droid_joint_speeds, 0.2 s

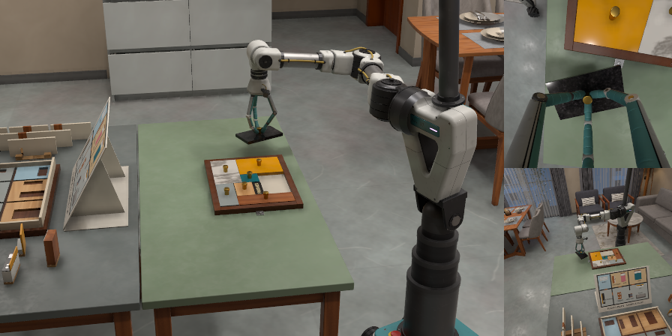R joints 102 121 -87 105 88 -97 25, 208 -761 74, 0 -1 -100, 76 -65 0, 9, tips 0 -12 198, 9 5 198, -10 6 199. Torso joints 266. Base. Camera 1388 1398 1121, -42 -79 -44, -88 47 -1

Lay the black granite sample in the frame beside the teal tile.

[0.01, 0.06, -0.03, 0.52, 0.06, 0.03, -0.23, 1.00, 0.000, 0.000, 0.000, 0.000, 0.000, 0.000, 0.000, 0.000, 0.000, 0.006, 0.000, 0.000, 0.00]
